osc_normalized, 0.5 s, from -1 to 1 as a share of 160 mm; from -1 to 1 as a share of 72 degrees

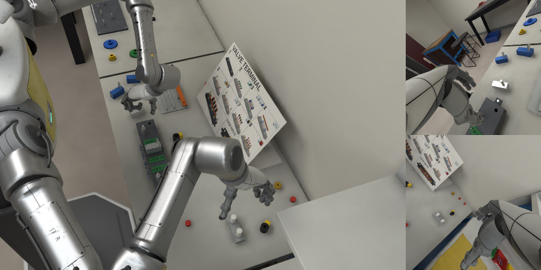R 538 -433 369, -17 -25 -95, 95 21 -23, 104, tips 9 -10 133, 25 112 135, 6 113 135, -11 113 131. L 401 147 131, -1 0 -100, 87 -49 -1, 66, tips 12 -9 134, 26 -92 135, 7 -92 135, -11 -43 71. Base. Camera 295 -797 1221, 21 56 -80, 95 -32 2

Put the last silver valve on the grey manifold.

[-0.001, 0.002, 0.001, 0.000, 0.000, 0.000, -1.00, 0.000, 0.000, 0.000, 0.000, 0.000, 0.000, 0.000, 0.000, 0.000, 0.000, 0.000, 0.000, -0.037, 0.464, -0.177, -0.001, -0.010, 0.475, -0.28, 0.000, 0.000, 0.000, 0.000, 0.000, 0.000, 0.000, 0.000, 0.000, 0.000, 0.000, 0.000, 0.000, 0.000, 0.000]
